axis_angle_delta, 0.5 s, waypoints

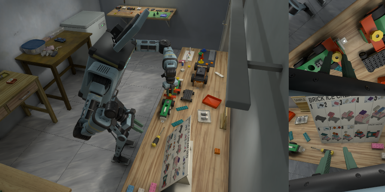R 373 -493 255, 67 15 -72, 22 -98 0, 32. L 475 29 96, 0 0 -100, 81 59 0, 24. Base. Camera 595 -1219 1127, -20 74 -64, 97 22 -4

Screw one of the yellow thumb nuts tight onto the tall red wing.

left position: 0.0 0.0 0.0; rotation: 0.00 0.00 -1.00 8.2; gripper: 3.9
base: 0.0 0.0 0.0
